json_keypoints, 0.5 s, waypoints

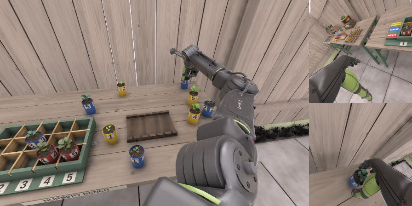R 297 -822 883, 16 -1 -99, -8 -100 -1, 67, tips 15 6 125, 24 88 126, 6 88 126, -10 40 66, -22 39 60. L 451 327 1039, 1 -1 -100, -100 -9 -1, 96, tips 15 12 123, 21 -106 124, 4 -106 125, -13 -107 122, -28 -104 102. Base. Head -59 38. Camera 65 -75 1286, 41 -68 -61, -85 -52 0
{"right": {"points": [277.8, -821.5, 1001.7, 300.1, -778.7, 883.5, 293.5, -865.9, 883.0], "thumb": [15.2, 5.7, 124.5], "index": [23.7, 88.2, 126.0], "middle": [6.0, 88.2, 125.6], "ring": [-9.9, 40.0, 66.3], "little": [-21.5, 39.2, 59.8]}, "left": {"points": [449.8, 327.6, 1158.8, 392.8, 321.6, 1038.4, 508.4, 332.0, 1039.1], "thumb": [15.1, 12.0, 123.1], "index": [21.1, -105.7, 124.2], "middle": [4.0, -106.2, 125.3], "ring": [-12.5, -106.9, 121.5], "little": [-28.1, -104.4, 102.2]}, "base": [0.0, 0.0, 0.000], "head": [-1.025, 0.659]}

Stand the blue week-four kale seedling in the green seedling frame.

{"right": {"points": [278.2, -821.0, 1003.3, 300.0, -784.9, 885.0, 294.4, -858.8, 884.6], "thumb": [16.2, 15.7, 124.5], "index": [21.7, 83.2, 126.0], "middle": [4.0, 84.2, 125.6], "ring": [-9.7, 40.1, 66.7], "little": [-20.4, 39.2, 59.8]}, "left": {"points": [449.8, 327.9, 1158.7, 392.8, 321.9, 1038.3, 508.3, 332.2, 1039.0]}, "base": [0.1, 0.1, 0.000]}
